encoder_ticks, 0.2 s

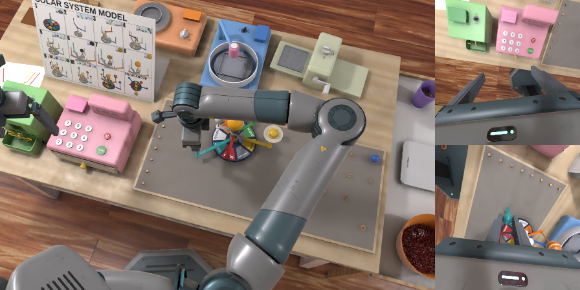R joints 100 42 -98 122 -85 85 -7, 505 -176 153, 0 0 -100, 100 -6 0, 27. L joints 108 50 -83 119 -70 102 -109, 493 247 304, 0 0 -100, 0 -100 0, 128. Torso joints 635. Base. Camera 83 -232 1177, 37 -1 -93, -4 -100 -1
3182,2521,928,3435,1079,3010,1970,27,3273,2618,1100,3399,1250,3208,812,128,635,0,0,2048

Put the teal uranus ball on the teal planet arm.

3182,2522,928,3435,1079,3011,1969,40,3273,2618,1100,3399,1250,3208,812,128,635,0,0,2048
